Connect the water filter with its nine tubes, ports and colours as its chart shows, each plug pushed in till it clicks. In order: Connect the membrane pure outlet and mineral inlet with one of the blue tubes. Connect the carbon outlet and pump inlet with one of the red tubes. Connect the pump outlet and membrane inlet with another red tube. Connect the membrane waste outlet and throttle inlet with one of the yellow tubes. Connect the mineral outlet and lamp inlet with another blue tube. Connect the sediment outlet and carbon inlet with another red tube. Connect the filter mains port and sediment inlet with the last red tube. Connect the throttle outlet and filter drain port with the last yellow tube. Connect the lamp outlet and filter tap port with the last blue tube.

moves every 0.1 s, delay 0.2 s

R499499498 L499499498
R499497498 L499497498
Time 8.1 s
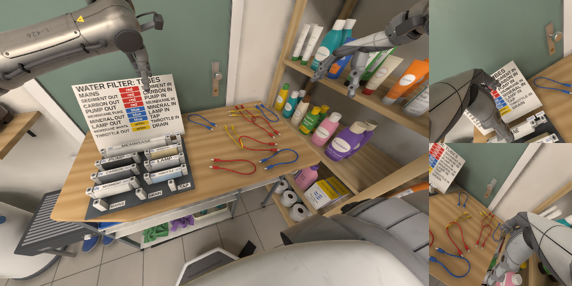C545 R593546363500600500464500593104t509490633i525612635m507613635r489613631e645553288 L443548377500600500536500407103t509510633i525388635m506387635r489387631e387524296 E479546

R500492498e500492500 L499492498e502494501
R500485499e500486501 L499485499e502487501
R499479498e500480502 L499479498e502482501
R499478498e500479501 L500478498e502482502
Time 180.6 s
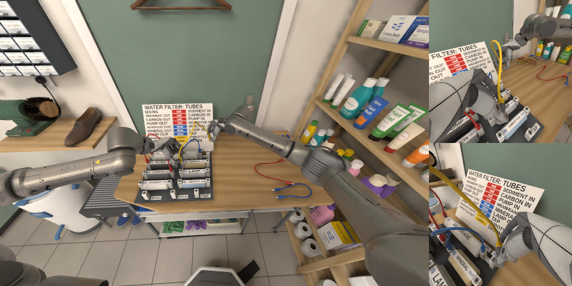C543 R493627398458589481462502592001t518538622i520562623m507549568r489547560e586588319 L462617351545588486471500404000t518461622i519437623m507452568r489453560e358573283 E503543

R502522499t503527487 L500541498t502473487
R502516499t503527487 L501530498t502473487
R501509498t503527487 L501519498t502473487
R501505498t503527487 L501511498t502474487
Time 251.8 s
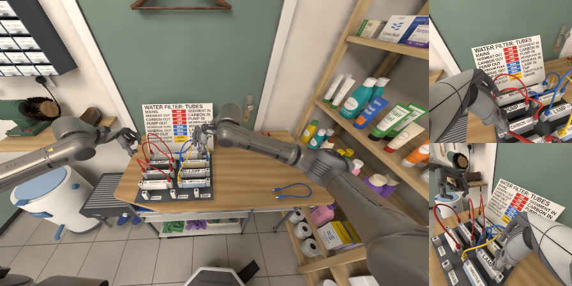C543 R485610366469593479451504587010t517532622i518570624m507547580r489543571e591587318 L418610367545589500508496400019t516475622i518424623m507453580r489457571e350569264 E503543

R565498525502503494500 L555499512501496500500
R565499524502503495500 L555499512501496500500
R565499525502504495500 L555499513501497501500
R564499525502504495500 L554499513500497501500
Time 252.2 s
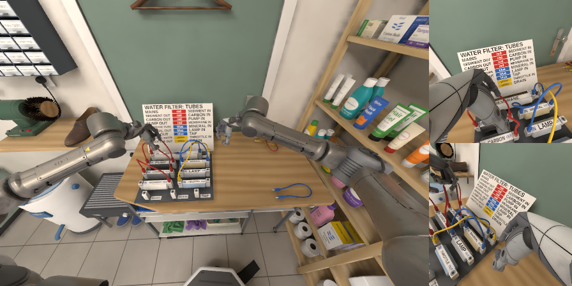C543 R512610377476595482456505589010t517532622i518570624m507547580r489543571e607580313 L440610372545589503513497401019t516475622i518424623m507453580r489457571e361583281 E503543

R564499525502503495500 L553499512500497500500
R564499524503503495500 L553499512501497500500
R564499524503504495500 L553499512501496500500
R564501525503504495500 L554499512501496500500e548508535
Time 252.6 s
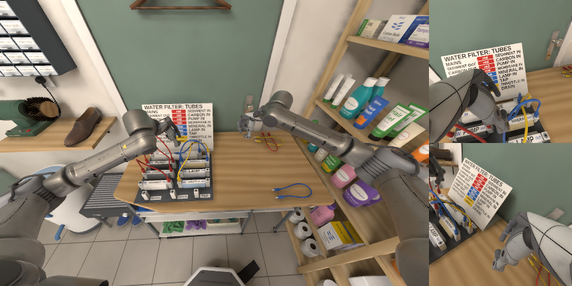C543 R539610388481597486460505592010t517532622i518570624m507547580r489543571e618575307 L462610378544590505518497402019t516475622i518424623m507453580r489457571e377593298 E503543

R562505524503504495500e508490497 L554499513501497500500
R559513523503504495500 L553499513501497500500t500499500
R555523521503504495500 L552500512501496500500
R550534519503504495500 L551502512501496500500
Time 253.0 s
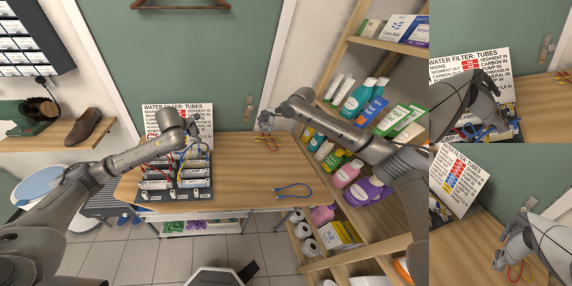C543 R566611400487599491466504594010t517532622i518570624m507547580r489543571e624570303 L485610384543590508523497403020t515475622i518424623m507453580r489457571e397597313 E503543

R543541517503503495500 L548506512501497500500
R537546514503503495500 L544515510501497500500e543502511
R530549511504504495500 L536523508501497500500e535505505
R524548509504504495500 L524529506e524510499
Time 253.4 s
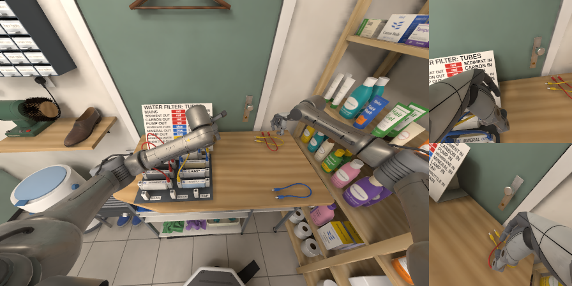C543 R588624409493600494471503595010t517532622i518570624m507547580r489543571e624573302 L507611390543590510528498404019t516474622i518424623m507453580r489457571e418598321 E503543

R516543506503503496500 L511530503e513513494
R507532502502502497500 L502524500e505511493
R500522499502501497500 L499516499e502507495
R497510498 Le501503498
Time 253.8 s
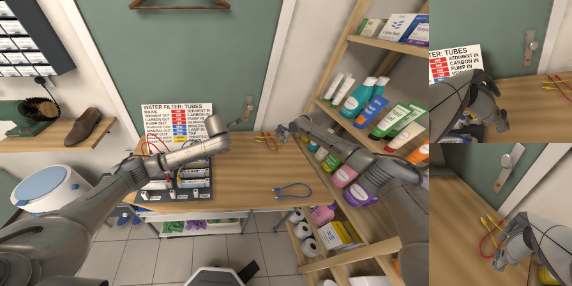C543 R600644413498600498475501597010t517532622i518570624m507547580r489543571e619581303 L518622393542590512530499405019t516474622i518424623m507453580r489457571e428601322 E503543

R498502499 L499502499
hold
hold
L498499499
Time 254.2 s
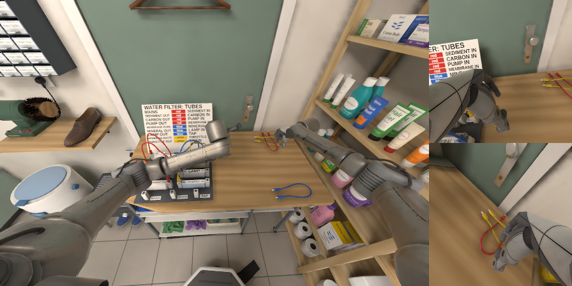C543 R601651414500600500476501597010t517532622i518570624m507547580r489543571e617584303 L519627393542590512530499405019t516474622i518424623m507453580r489457571e429603320 E503543

hold
R497498498 L497499499
R496498498 L496499499
hold
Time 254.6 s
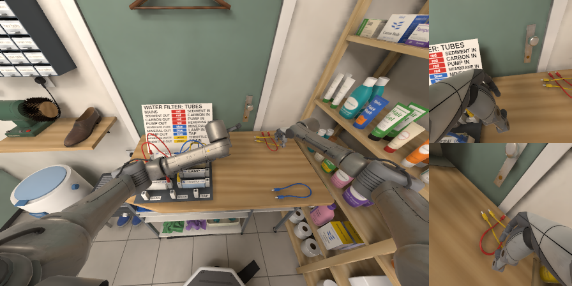C543 R601651414500600500476500597010t517532622i518570624m507547580r489543571e617585303 L519627393542590512530499405019t516474622i518424623m507453580r489457571e429603320 E503543

hold
hold
R499506495500498500500
R500514492500495500500
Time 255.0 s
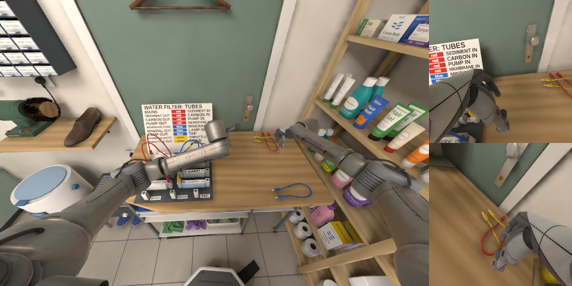C543 R600651414500600500476500597010t517532622i518570624m507547580r489543571e617585303 L518627393542590512530499405019t516474622i518424623m507453580r489457571e429603320 E503543

R501522492500494501500
R500526494500494501500
R498525499
R497519503
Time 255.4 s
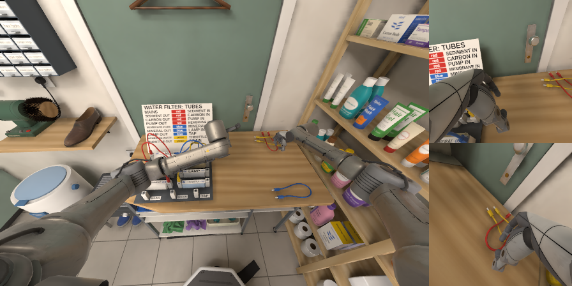C543 R601658412499600499470500595010t517532622i518570624m507547580r489543571e616587302 L518627393542590512530499405019t516474622i518424623m507453580r489457571e428603320 E503543

R496512503
R497507501501500499500
R499502500
hold
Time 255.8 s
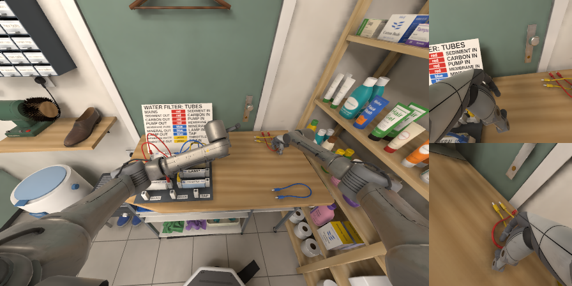C543 R600666413499600499468500595010t517532622i518570624m507547580r489543571e611590305 L518627393542590512530499405019t516474622i518424623m507453580r489457571e429603320 E503543

R499499498
hold
Rt500501500i499499500
Rt501505500i500496500
Ri500496500
Rt501505500i501495500
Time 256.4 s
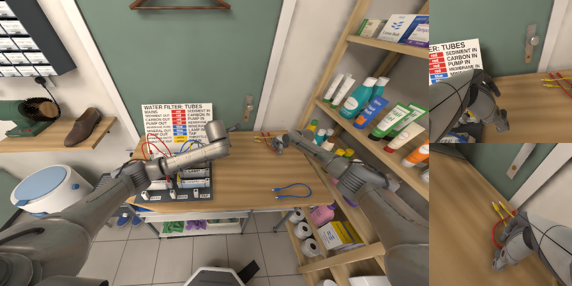C543 R600666413500600500468500595010t517532622i518569623m507547580r489543571e610591305 L518627393542590512530499405019t516474622i518424623m507453580r489457571e429603320 E503543

Rt501505500i501496500
Rt501505500i501496500
Rt501505500i500496500
Rt501505500i500496500
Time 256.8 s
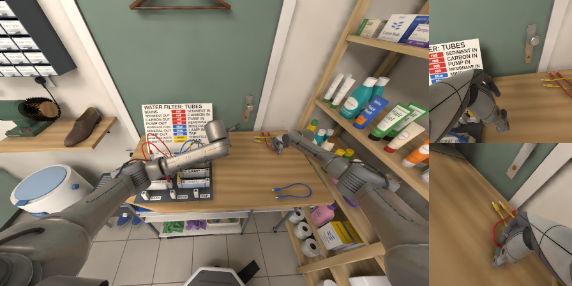C543 R600666413500600500468500595001t518538622i519564623m507547580r489543571e610591305 L518627393542590512530499405019t516474622i518424623m507453580r489457571e429603320 E503543

Rt501505500i500496500
Rt501505500i500495500
R499500498t500501499i500497500
Rt501512495i502489495m500500499r500500499 L499499499
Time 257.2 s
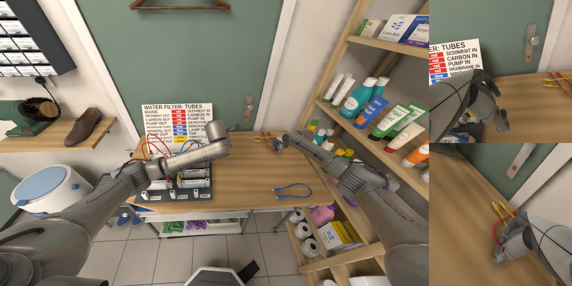C543 R600666413500600500468500595000t518542623i519562624m507547580r489543571e610591305 L518627393542590512530499405019t516474622i518424623m507453580r489457571e429603320 E503543

Rt503523489i504480488m500500497r500500497
R499499498t504530484i506474482m500500496
Rt504529484r500500497
Rt504528484m500500497r500500497
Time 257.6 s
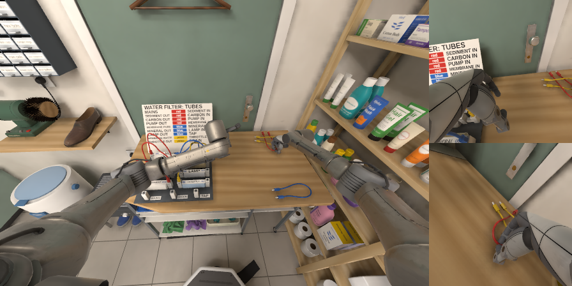C543 R600666413500600500468500595000t518544623i519561624m507547579r489543570e610591305 L518627393542590512530499405019t516474622i518424623m507453580r489457571e429603320 E503543

Rt504528484m500500497r500500497
Rt504528484m500500497r500500497
Rt504528484m500500497r500501497
R499497498t504528484m500500497r500501497
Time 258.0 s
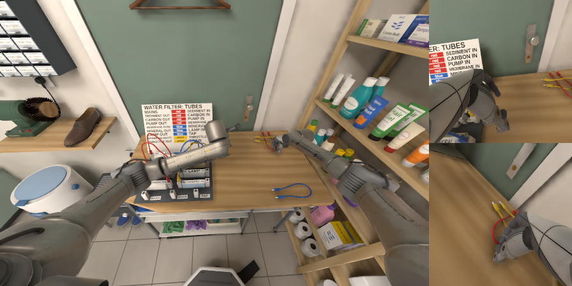C543 R600666413500600500468500595000t519544622i519560623m507547574r489544566e610591305 L518627393542590512530499405019t516474622i518424623m507453580r489457571e429603320 E503543

R498491498t504528484m500500497r500501497
R497484497t504528484m500501497r500501498
R494473495499499501500t504528484
R489464493499499503500t504528484r500502499
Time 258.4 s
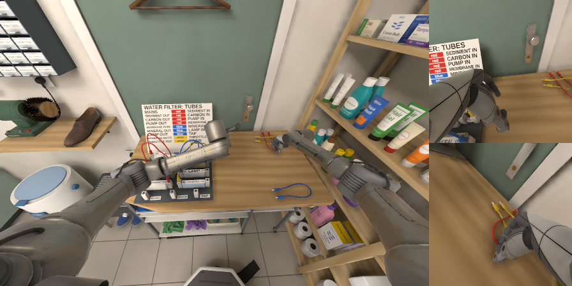C543 R600665413500600500468500595000t519544622i519560623m507547570r489545562e610590305 L518627393542590512530499405019t516474622i518424623m507453580r489457571e428603320 E503543

R484458492499499504500t504528484m500501499
R481457490498498504500t504528484
R479456489497497504500t504528484
R478457489497497505500t504528484
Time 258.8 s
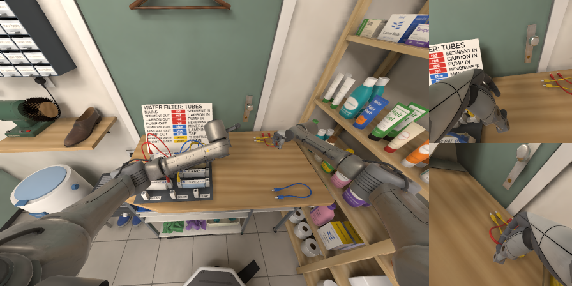C543 R596652411497600499467500594000t519544622i519560623m507548568r489547560e617586302 L518627393542590512530499405019t516474622i518424623m507453580r489457571e428603320 E503543

R479457489497498505500t504528484e508481502
R479456489497498505500t504528484
R479456489497498505500t504528484
R479456489498498505500t504528484
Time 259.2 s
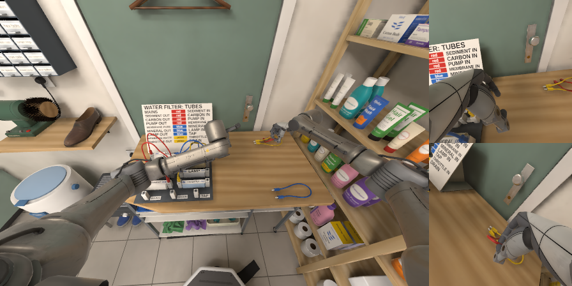C543 R587635407491600496464501593000t519544622i519560623m507549568r489547560e623579300 L518627393542590512530499405019t516474622i518424623m507453580r489457571e428603320 E503543

R478456489498497505500t504528484
R478456489497497505500t504528484
R475456491497498505500t504528484
R472455493498498506500t504528484
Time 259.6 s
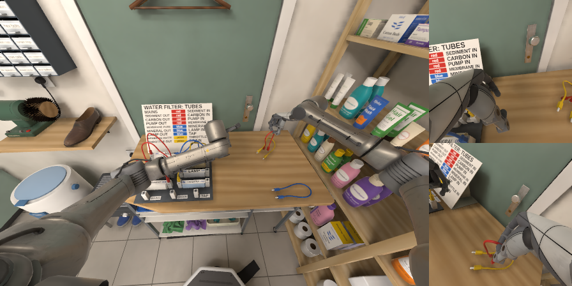C543 R579617402485599493461501592000t519544622i519560623m507549568r489547560e626572300 L518627393542590512530499405019t516474622i518424623m507453580r489457571e428603320 E503543

R465458495497497506500t504528484
R459461499497497506500t504528485e484484519
R453465504498497506500t504528485
R452471507498497506500t504528485
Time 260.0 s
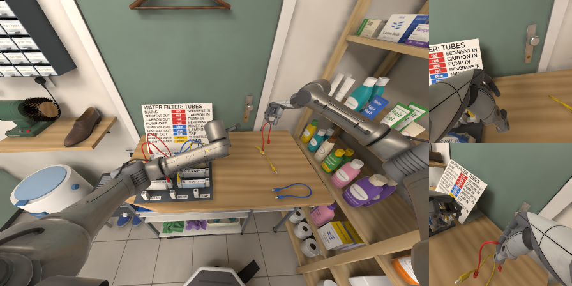C543 R567600399478597489458501591000t519544622i519560623m507549568r489547560e625566303 L518627393542590512530499405019t516474622i518424623m507453580r489457571e428603320 E503543

R460480506498498505500t504528484
R473487504499499503500t504528484
R487493501t504528484
R496496499t504528485
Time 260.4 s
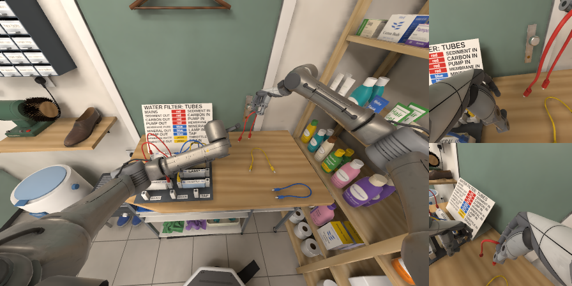C543 R549588402471594484454501589000t519544622i519560623m507549568r489547560e617561311 L518627393542590512530499405019t516474622i518424623m507453580r489457571e429603320 E503543

Rt504528485
Rt504528485
Rt504528484
Rt504528484
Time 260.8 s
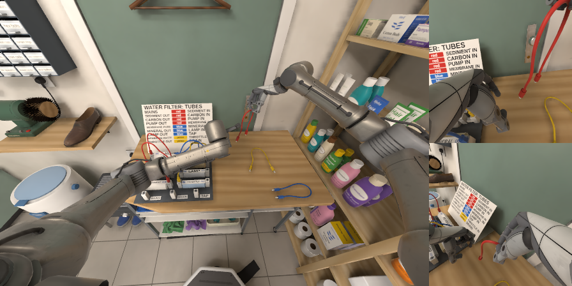C543 R545586402470594484454500589000t519544622i519560623m507549568r489547560e615561313 L518627393542590512530499405019t516474622i518424623m507453580r489457571e429603320 E503543

R499500499t504528485
Rt504528485
Rt504528485
Rt504528484
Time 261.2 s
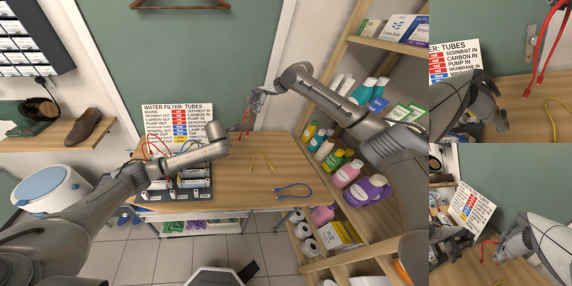C543 R546586403470594484454500589000t519544622i519560623m507549568r489547560e615561313 L518627393542590512530499405019t516474622i518424623m507453580r489457571e429603320 E503543

Rt504528484
Rt504528485
Rt504528485
Rt504528485
